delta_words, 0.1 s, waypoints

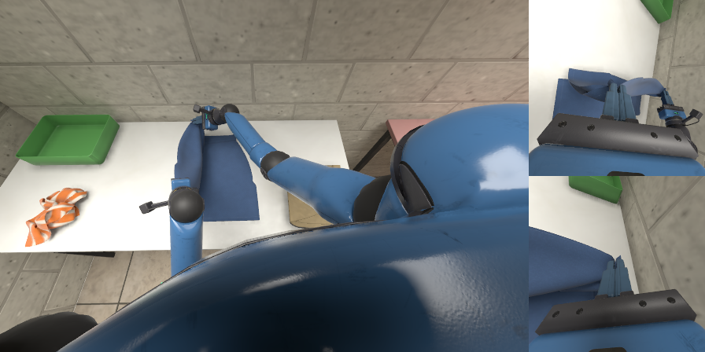R -315 651 617, -81 51 30, -1 -52 86, 4. L -290 577 245, -49 72 50, 0 -57 82, 4. Base. Head -22 63. Camera 814, 0 89 45, 100 0 0

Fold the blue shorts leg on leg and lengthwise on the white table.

R right 37 down 31 tipnear 2 ccw 4 tipleft 5 close 2 L right 63 down 47 near 6 tipnear 2 ccw 3 tipleft 4 close 1 B500501500 E499499
